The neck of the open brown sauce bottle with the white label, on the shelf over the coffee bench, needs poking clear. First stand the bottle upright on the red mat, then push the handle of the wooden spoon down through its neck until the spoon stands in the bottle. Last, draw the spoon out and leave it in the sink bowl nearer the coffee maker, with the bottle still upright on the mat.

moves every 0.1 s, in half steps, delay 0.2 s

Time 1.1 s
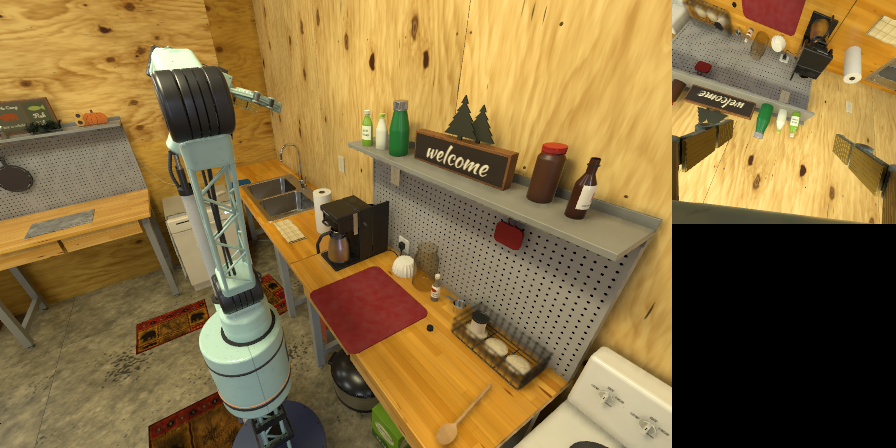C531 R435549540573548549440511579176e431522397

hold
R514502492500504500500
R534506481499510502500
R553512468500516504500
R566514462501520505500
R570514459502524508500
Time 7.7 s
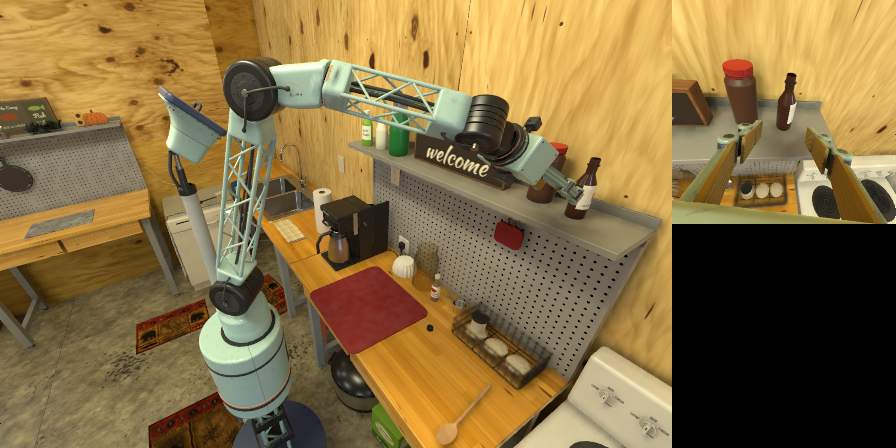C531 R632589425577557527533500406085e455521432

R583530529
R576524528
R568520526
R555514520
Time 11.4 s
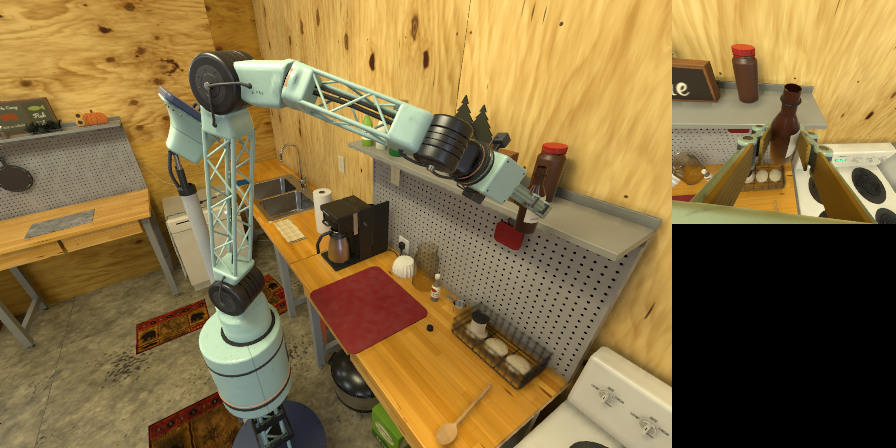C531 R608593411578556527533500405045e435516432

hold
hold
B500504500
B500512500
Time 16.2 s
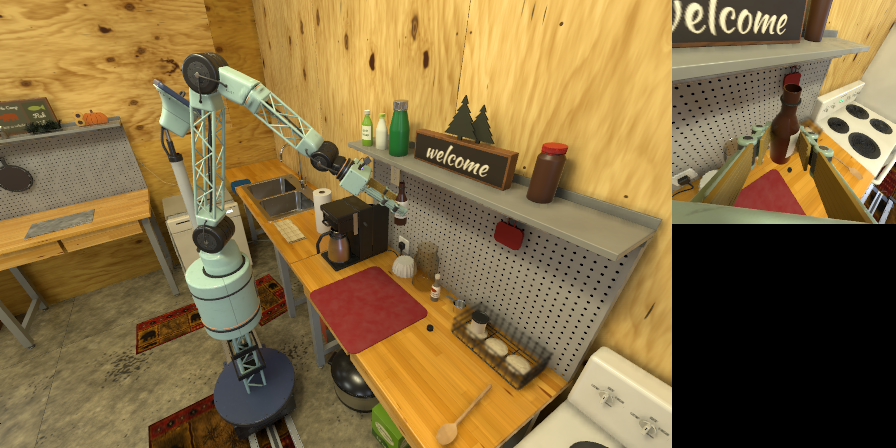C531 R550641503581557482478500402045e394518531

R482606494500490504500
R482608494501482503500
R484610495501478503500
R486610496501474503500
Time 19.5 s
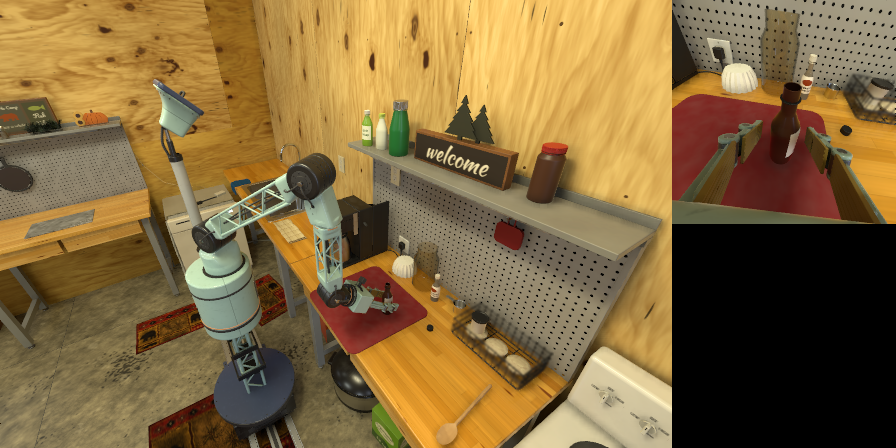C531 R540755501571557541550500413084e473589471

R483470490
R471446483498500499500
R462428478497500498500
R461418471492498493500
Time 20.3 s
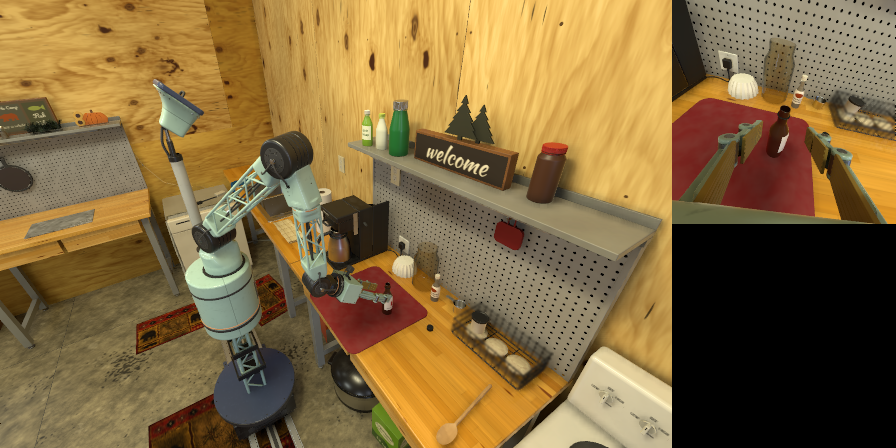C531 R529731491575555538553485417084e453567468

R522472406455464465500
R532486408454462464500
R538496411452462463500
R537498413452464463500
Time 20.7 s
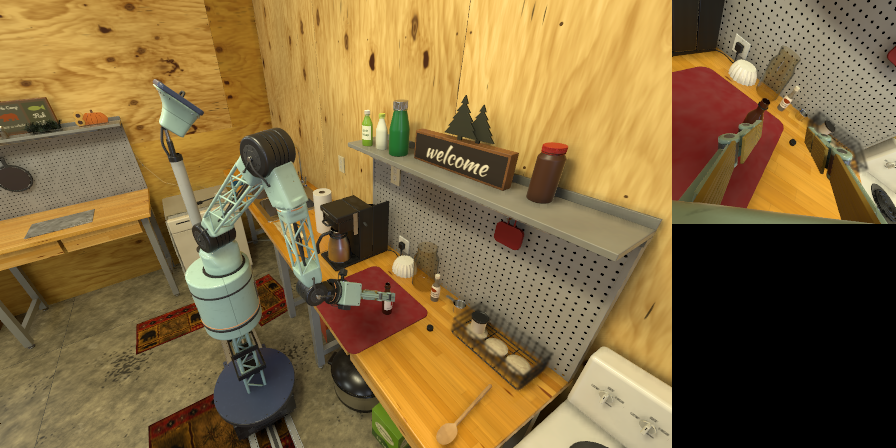C531 R532723472577550541564447444084e444567458

R536498414452466463500
R534498418454468464500
R535498419451468465500
R535500419451468465461
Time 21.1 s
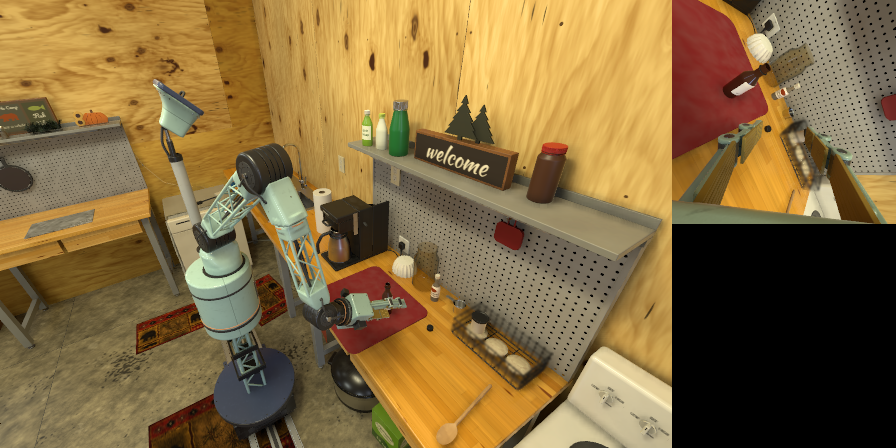C531 R539723454576545546556418487084e443575447

R534500420450468467500
R534500420450468467500
R533498422448468466500
R533498422450468467500
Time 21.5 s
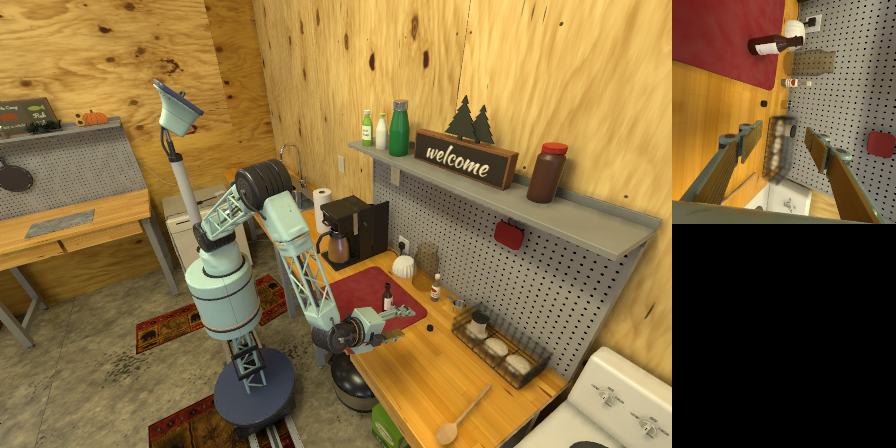C531 R547723436574545550532411532071e443583439

R532498424450468467500
R532500424450468467500
R532498424450468467500
R532502424449468468500
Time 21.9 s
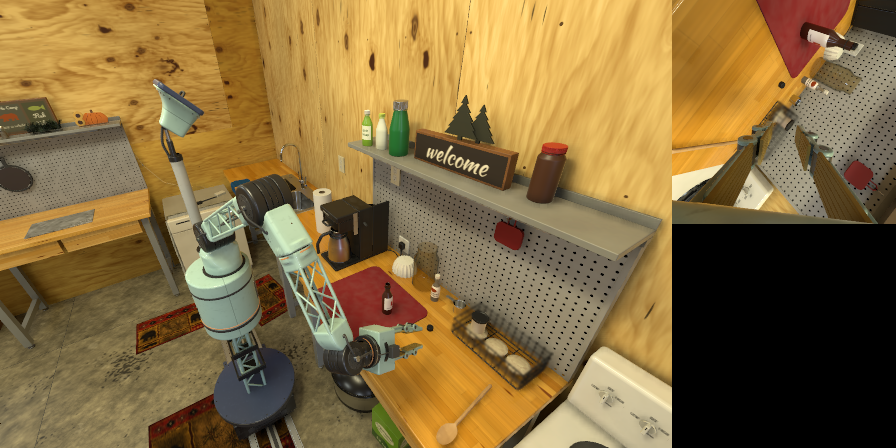C531 R553723419571547553498427568045e444592432

R534506425449468468500
R534514425449468468500
R536524421448466470500
R538536418451468472500
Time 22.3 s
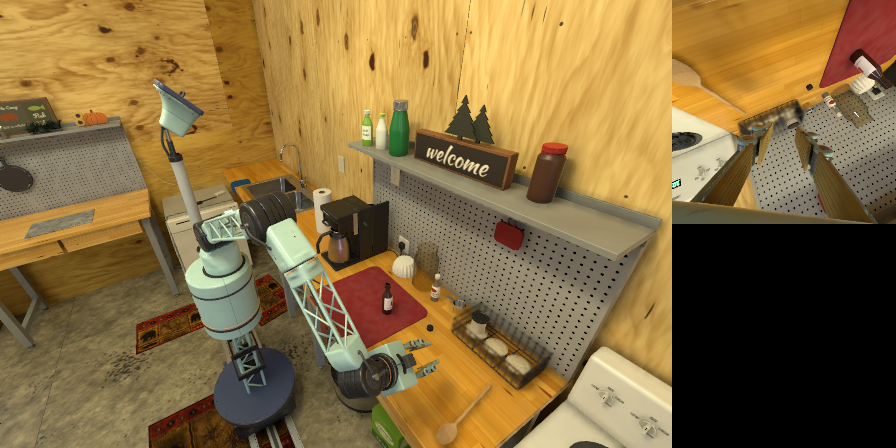C531 R559724403567552553463460584045e446603426

R538554418458476476500
R536568421468484479500
R532576428480494486500
R530576436489502491500
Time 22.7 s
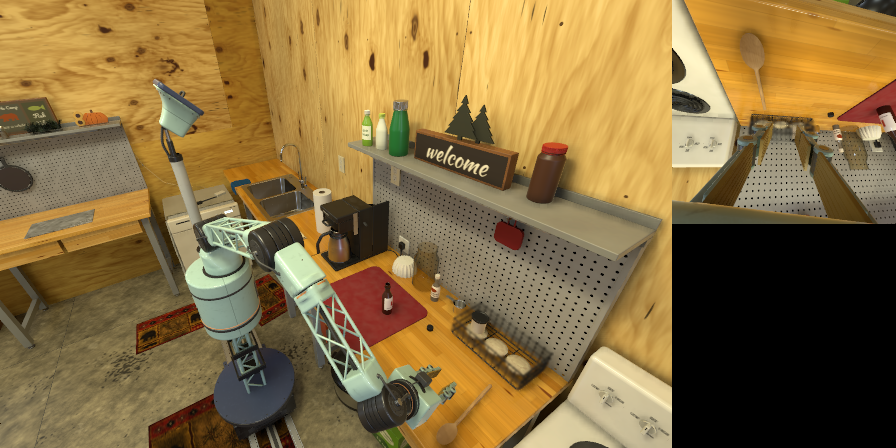C531 R566734385563558552440494580045e450623418

R523564451
R517544466
R510524483
R506510494
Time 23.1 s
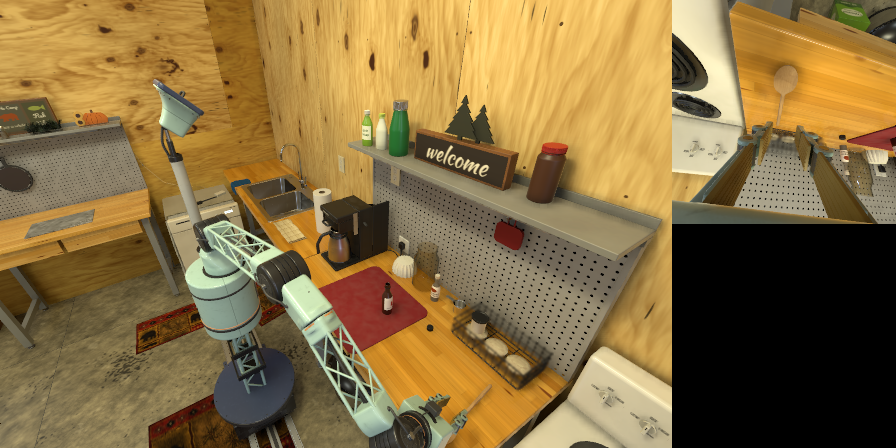C531 R571748374564558550438499579045e452643413

hold
hold
hold
R509516508
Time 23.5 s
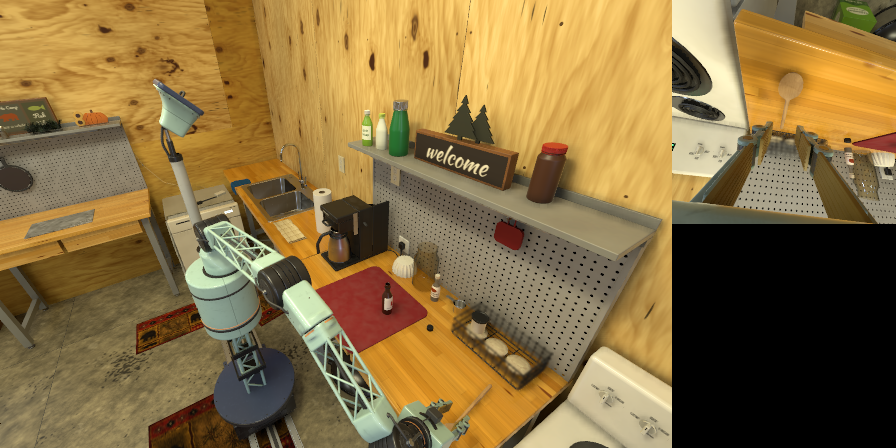C531 R571749373566557549440500580045e452643413

R522534515500502500500
R529552521
R527554520
R522552517
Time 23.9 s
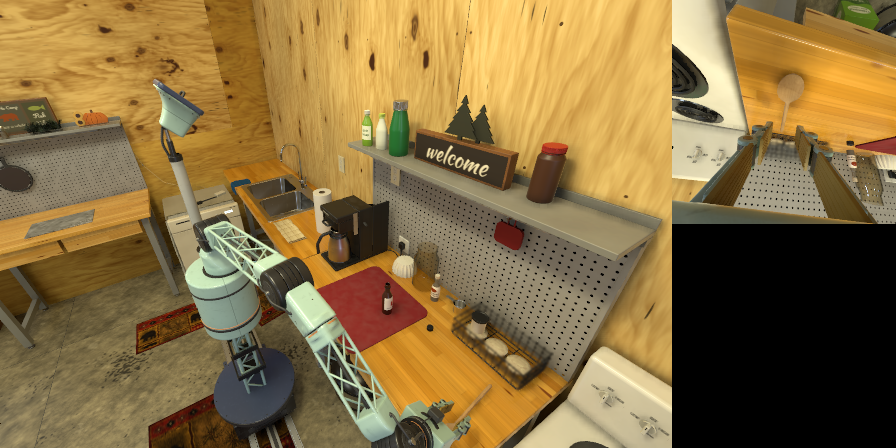C531 R575755376566558549441500580045e455648414

R518546513
R511536509
R506530506
R503516502
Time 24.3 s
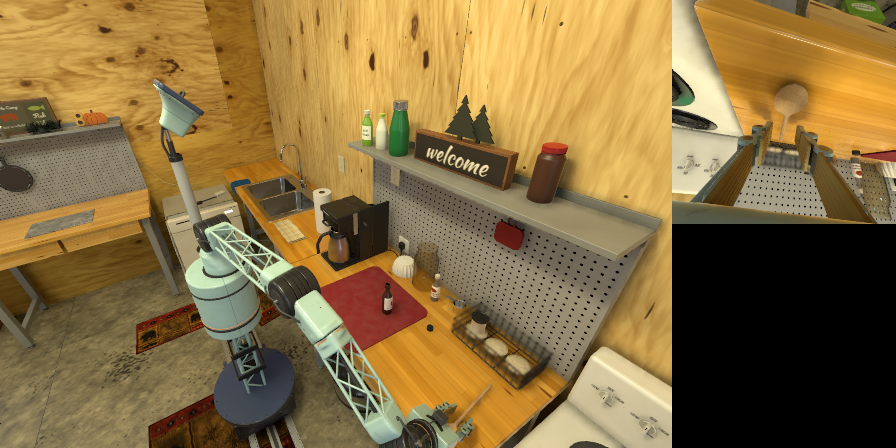C531 R579765379566558549441500580045e458656415

R500506500
R498500499500502500500
R498500499500502500460
R500500500500502500460
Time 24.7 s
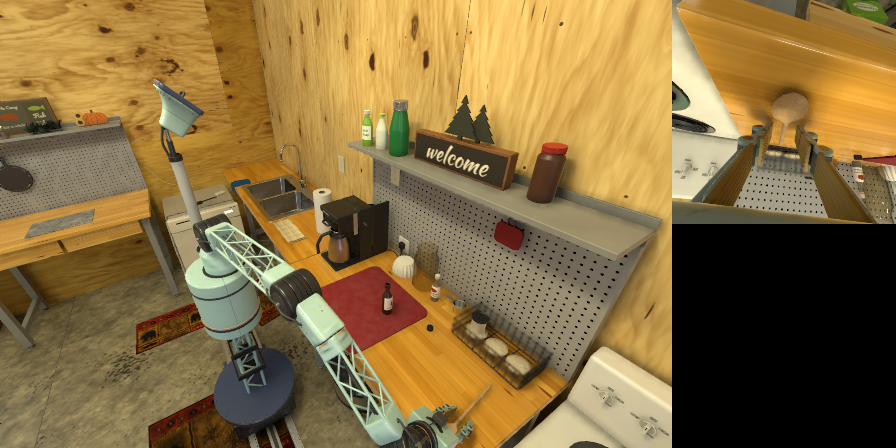C531 R579768379566557548441500581045e458657415

R500500500500500500460
R500500500500500500460
R500500500500500500469
hold
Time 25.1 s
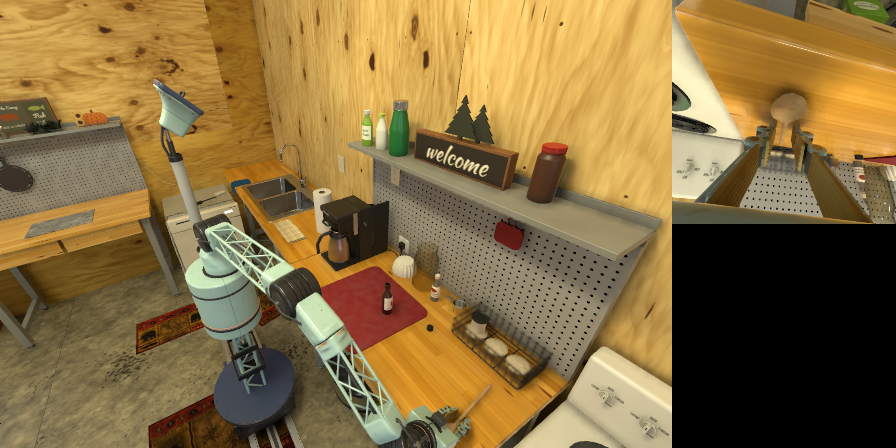C531 R579768379567557548442500581017e458657415

hold
hold
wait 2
R500470504
R497436510
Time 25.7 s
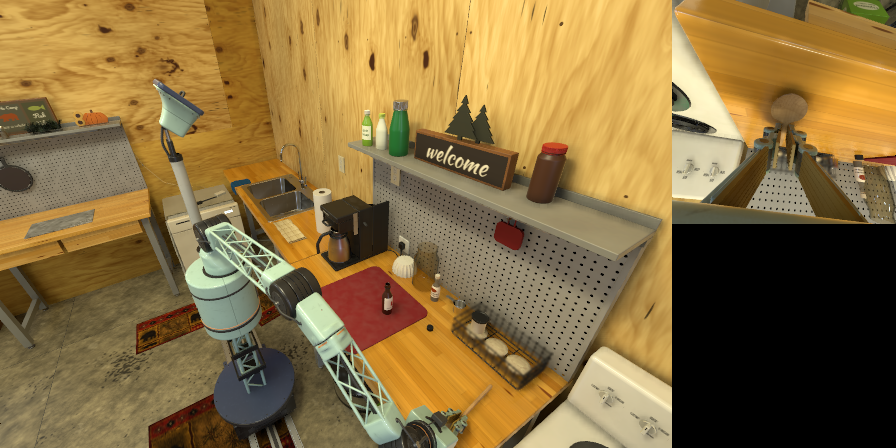C531 R579768379567557548442500581009e458657415

R491406516
R491396520500498504500
R490390529507504511500
R487392534517512519500
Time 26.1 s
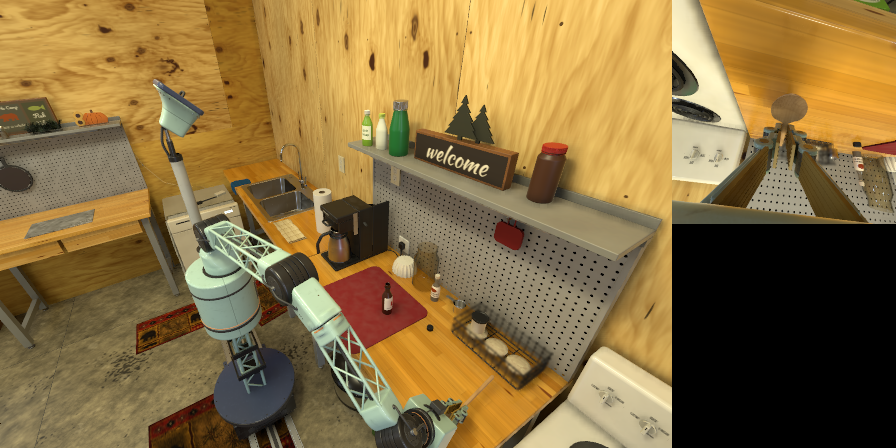C531 R578751382568557546443501582009e456638418

R485404538524522526500
R486418540530528531500
R486434540532530532500
R487444539532530532500
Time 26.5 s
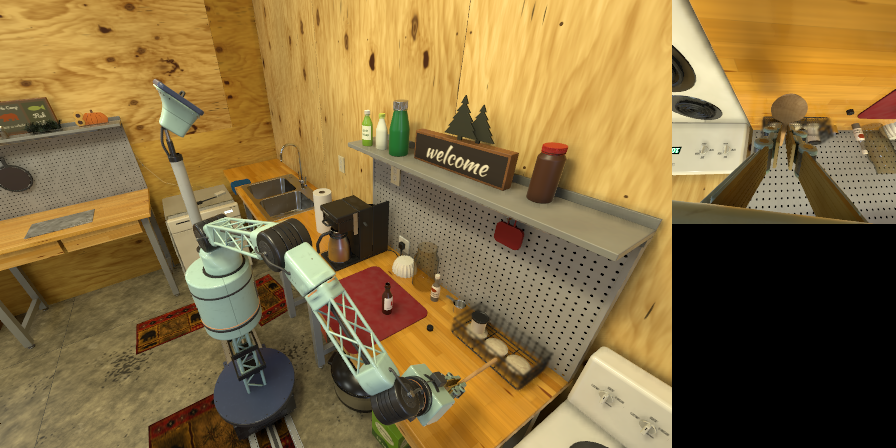C531 R575730390567560544460479589009e453614425

R488452537534532533500
R488454537534534533500
R484456539530536531500
R483458541530536531500
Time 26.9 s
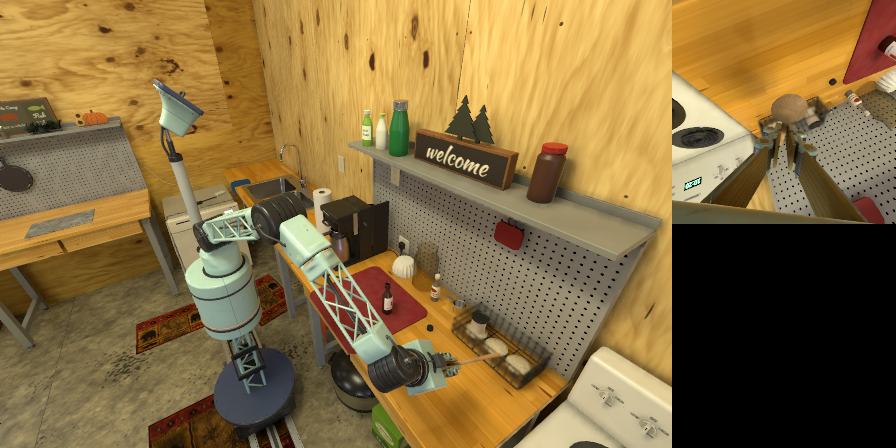C531 R573719398564564543491451587009e451599433

R483460546530536531500
R486464545530536531500
R482464547529536530500
R480464546529536530500
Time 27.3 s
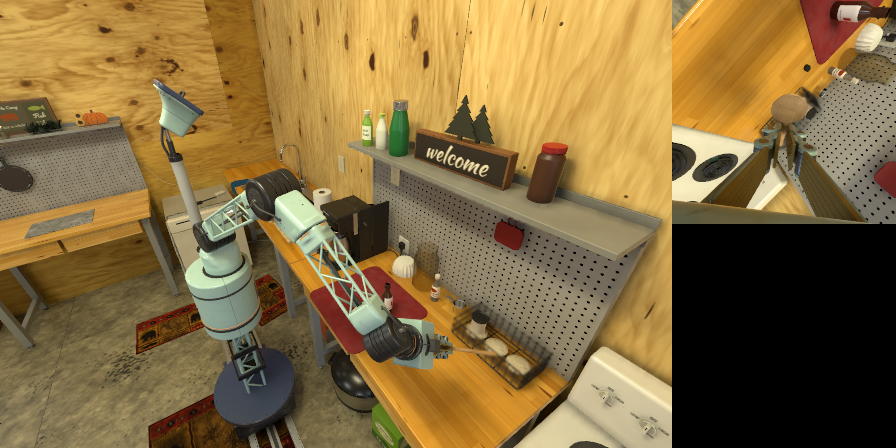C531 R569710407562568540526434571009e449585442

R481464549529536530500
R483464550530538529500
R483464550528540528500
R481464549528540528500
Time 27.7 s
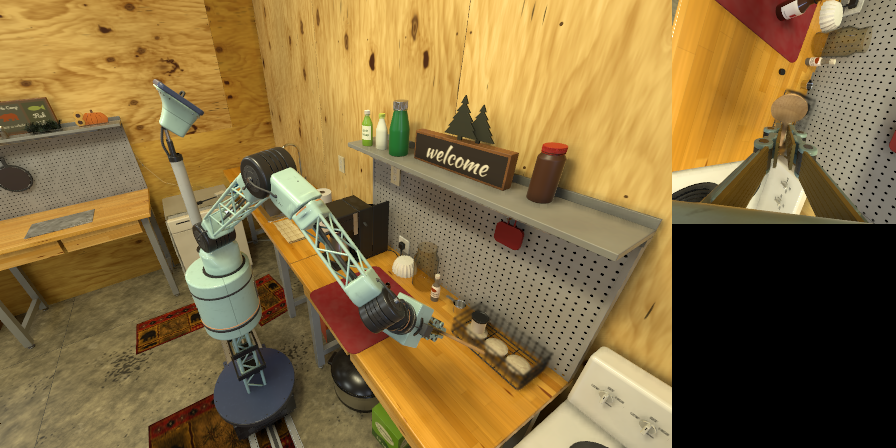C531 R565703418559572537558430543009e445573451

R480464551528540528500
R481464549526540527500
R480464551527542525500
R482464552527542525500
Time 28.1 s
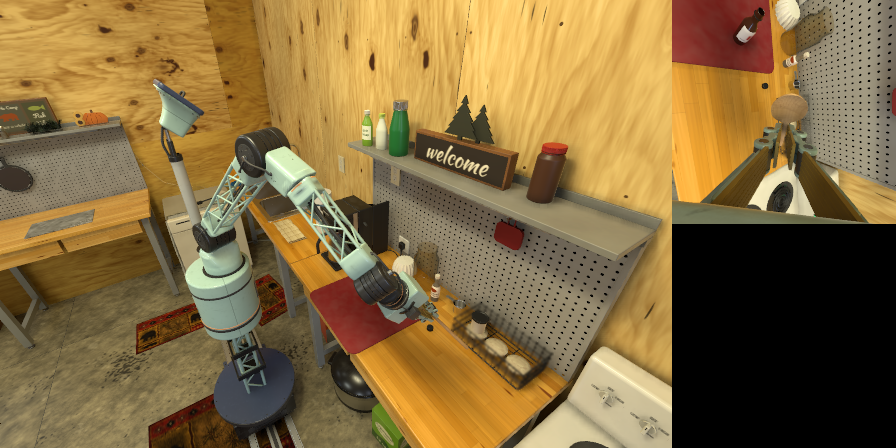C531 R561695428557575534578438507009e441562462

R482464552525542524500
R480462551525542524500
R481462554526544522500
R480462551525546521500
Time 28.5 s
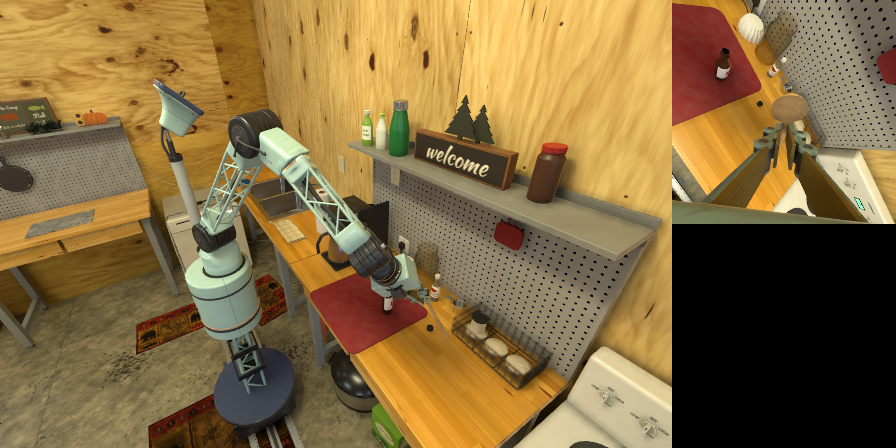C531 R557687439555578530583453469009e436551473

R482462552526546519500
R481462554526544519500
R478462554527546518500
R477460560525546517500
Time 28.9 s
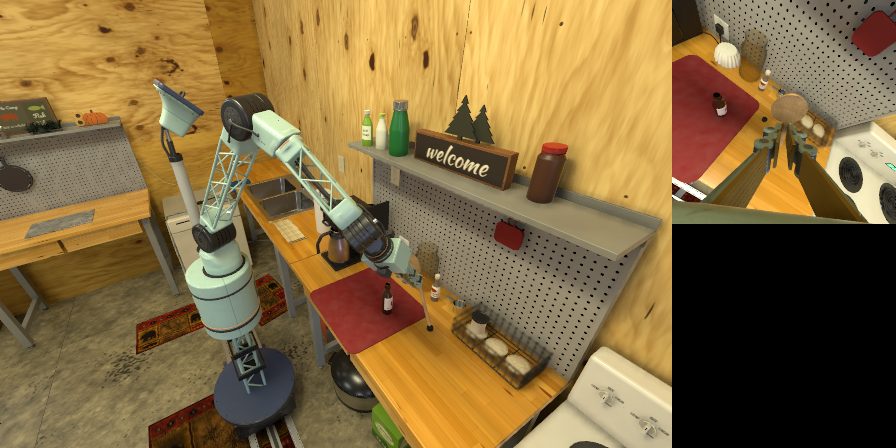C531 R553679451554580526570473434009e429542484

R471458574525542517500
R467458589523536516500
R462464598516524512500
R461474604511510509500
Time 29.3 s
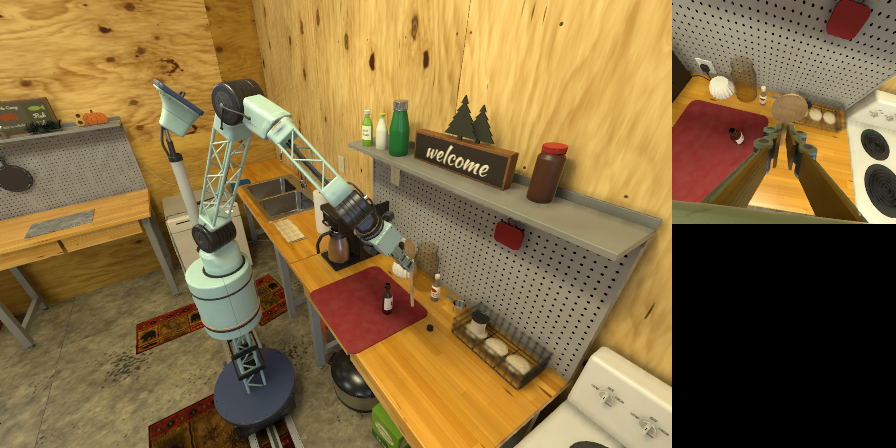C531 R548671466554581523546494411009e420533497

R461488604
R463500601
R465514588
R472526572
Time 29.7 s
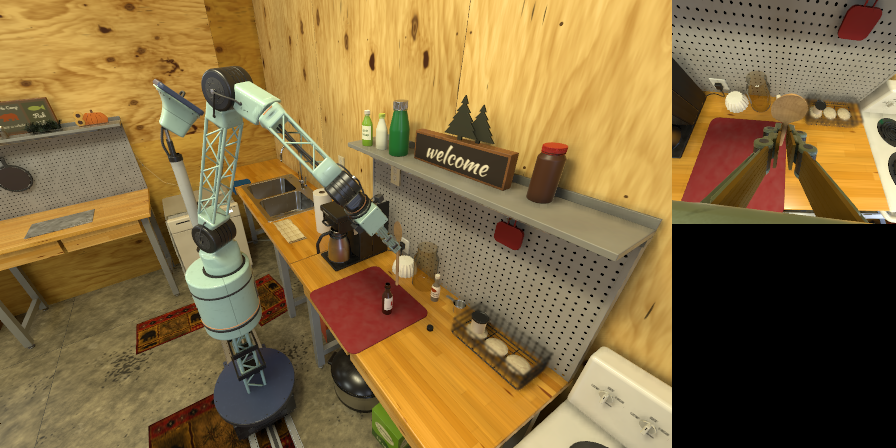C531 R539668488553582523541499409009e411526510

R484540544
R493542519
R499530506
R499516502
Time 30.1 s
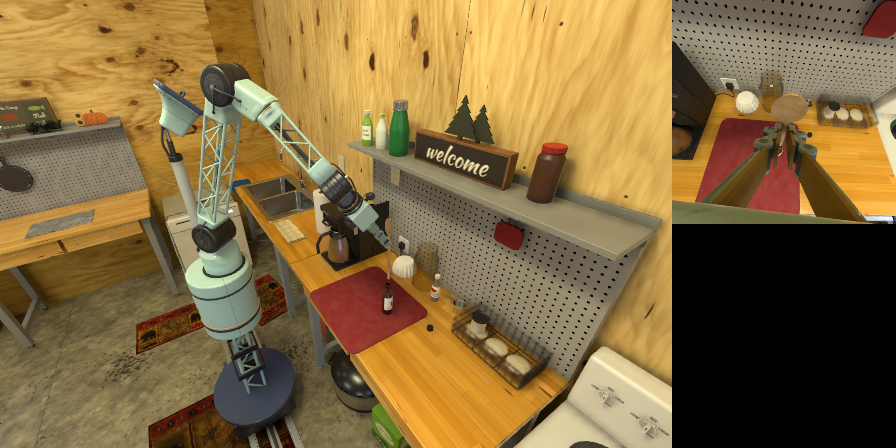C531 R536674499552582523542499409009e411525513

hold
hold
hold
R502510501499500502500
R502522504
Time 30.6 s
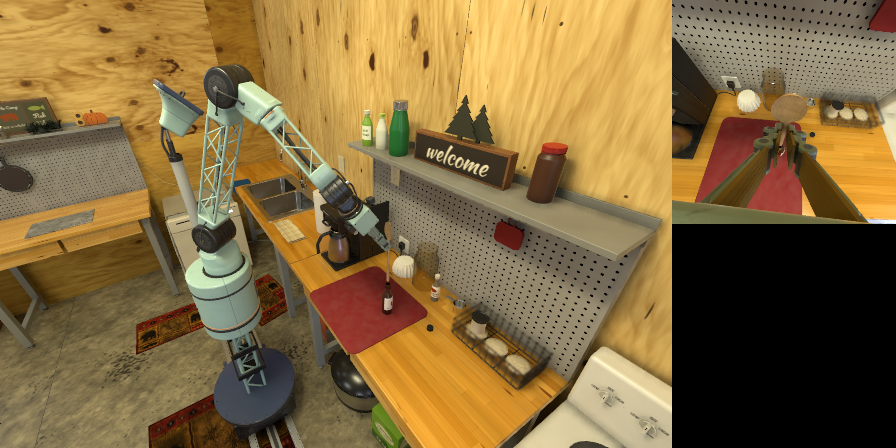C531 R536677499552582524542500409009e413526512

R505528503
R502528501
R498536499
R500548500
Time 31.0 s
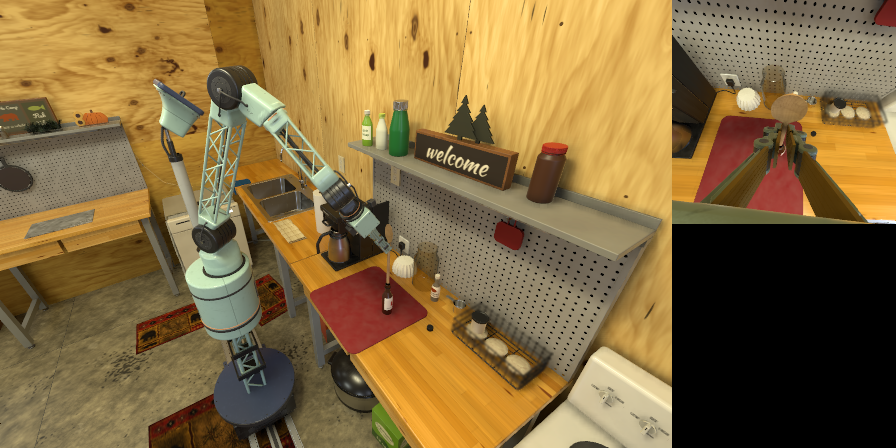C531 R536681500551582524542500409009e416528511

R501560498
R498570499
R500574500
R500574500
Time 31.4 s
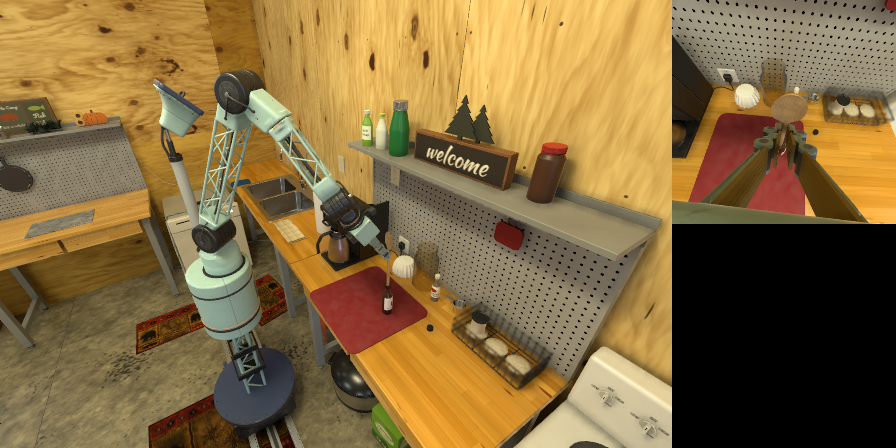C531 R536692500551582524542500409009e425532508

R498574499499500502500
R498574499
R500568500
R499560502
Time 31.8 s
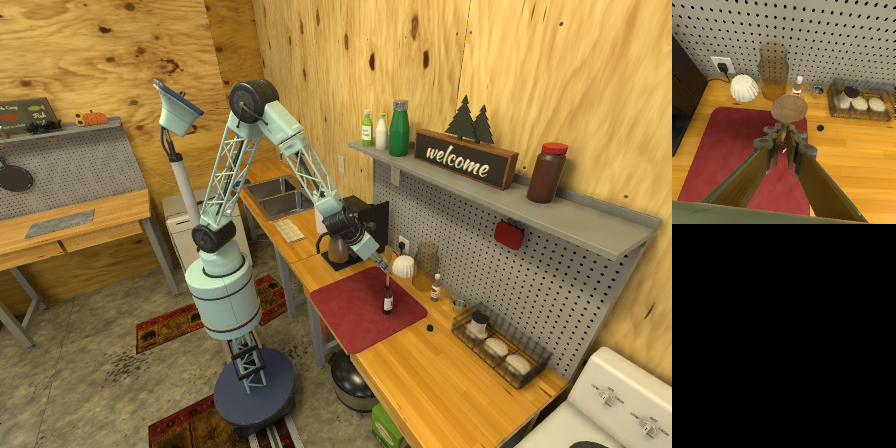C531 R536708500551583524543500410009e436540503

R499548502
R500536500
R498518499
hold
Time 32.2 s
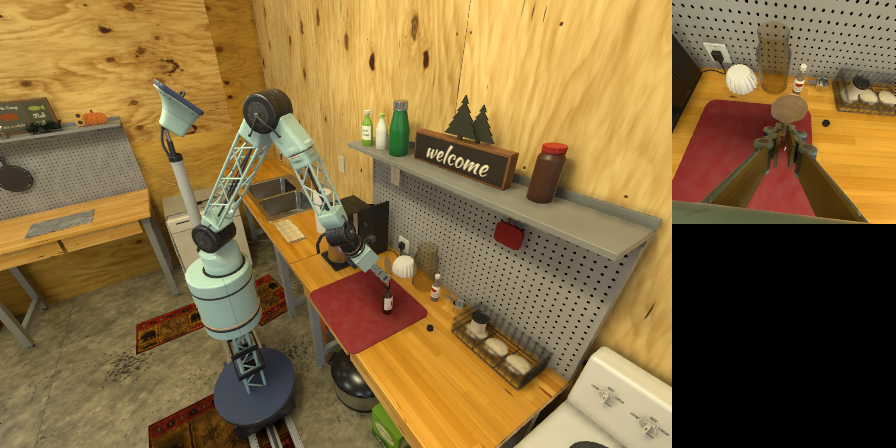C531 R536721500551583524543500410009e444546500

hold
hold
hold
R500502500500500500530
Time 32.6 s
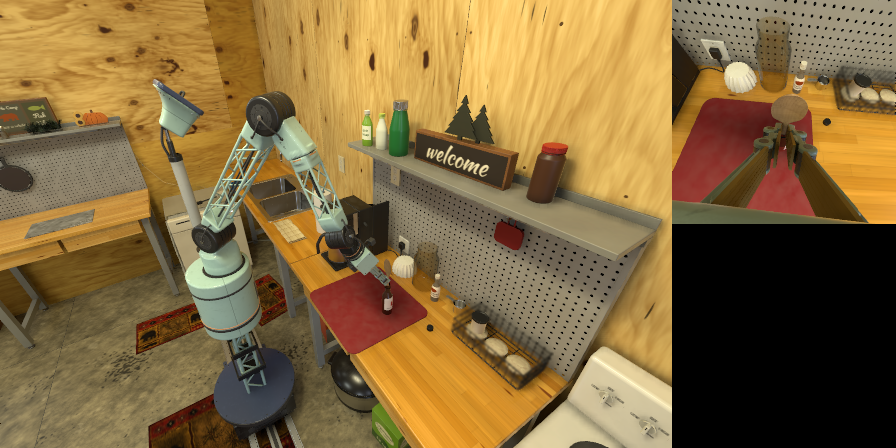C531 R536722500551583524542500409009e444546500

hold
hold
hold
hold
